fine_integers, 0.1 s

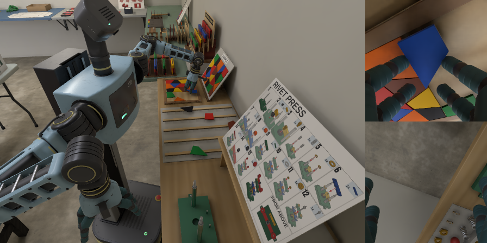R 250 -402 229, -1 0 -100, 73 68 0, 112, tips 19 -66 131, 19 66 131, -19 66 131, -19 -66 131. L 246 585 35, -24 3 -97, -13 -99 0, 34, tips 18 24 131, 19 -26 131, -19 -20 131, -19 21 131. Base. Camera 486 -607 747, -18 75 -63, 97 23 0
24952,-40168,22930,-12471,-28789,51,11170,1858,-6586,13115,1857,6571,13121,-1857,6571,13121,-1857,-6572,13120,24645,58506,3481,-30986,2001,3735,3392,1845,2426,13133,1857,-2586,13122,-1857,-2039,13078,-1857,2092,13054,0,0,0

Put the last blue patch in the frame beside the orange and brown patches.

24953,-40176,22926,-12467,-28778,42,11170,1858,-6583,13116,1857,6567,13123,-1857,6567,13123,-1857,-6567,13123,24529,58605,3310,-30915,2069,3758,1899,1845,2113,13113,1857,-2125,13041,-1857,-2033,13083,-1857,2035,13093,2,0,1
